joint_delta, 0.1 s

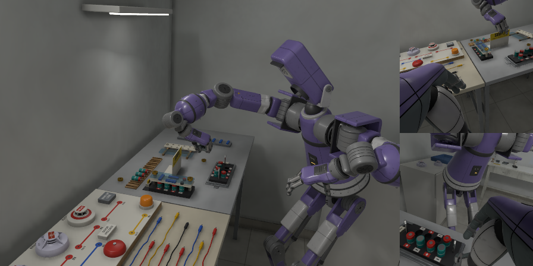R joints 134 27 -127 58 145 -115 -111, 470 -236 996, -33 -27 -90, -79 61 10, 14, tips 15 26 124, 16 68 125, 6 44 74, -10 40 66. L joints 114 96 -73 115 129 -73 -14, 361 297 1063, -27 -32 -91, -76 64 0, 96, tips 15 12 123, 21 -106 124, 4 -106 125, -13 -107 122. Torso joints 401. Base. Camera 1104 975 1582, -42 -84 -35, -90 43 5

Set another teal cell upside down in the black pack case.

R484495521475477506567500t500500500i500500500m500500499r500500500 L500500500500500500501500
